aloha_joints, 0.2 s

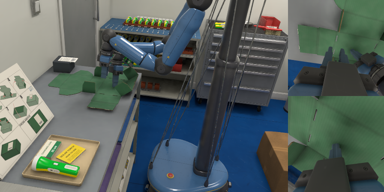R joints -28 21 71 17 -85 -14, 501 77 17, -2 31 -95, 66 -71 -25, 0. L joints -4 14 102 0 -111 10, 529 184 128, 11 0 -99, 10 -99 1, 24. Torso joints 737. Base. Camera 59 1460 744, 16 -86 -48, -97 -22 7
[-0.072, 0.252, 1.784, -0.006, -1.929, 0.170, 0.26, -0.481, 0.364, 1.238, 0.295, -1.478, -0.249, 0.00, 0.737, 0.000, 0.000, 0.000]

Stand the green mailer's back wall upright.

[-0.050, 0.436, 1.488, -0.001, -1.923, 0.150, 0.26, -0.481, 0.363, 1.215, 0.295, -1.462, -0.252, 0.00, 0.737, 0.000, 0.000, 0.000]
